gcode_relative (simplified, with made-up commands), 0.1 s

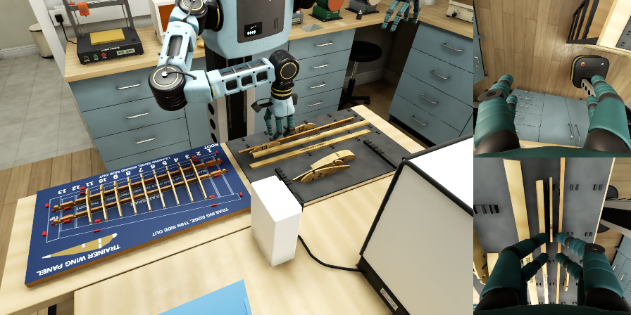R 378 -125 922, 0 0 -100, -98 19 0, 11, tips 18 -13 131, 19 13 131, -19 13 131, -19 -14 131. L 303 506 1110, 0 0 -100, 0 -100 0, 112, tips 19 66 131, 19 -66 131, -19 -66 131, -19 66 131. Base. Camera 946 -637 1482, -64 40 -66, 55 83 -3

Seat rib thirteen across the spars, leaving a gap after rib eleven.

T1 G91 G1 X-0.4 Y-0.9 Z0.0 A0.0 B0.0 C0.0 S10.3
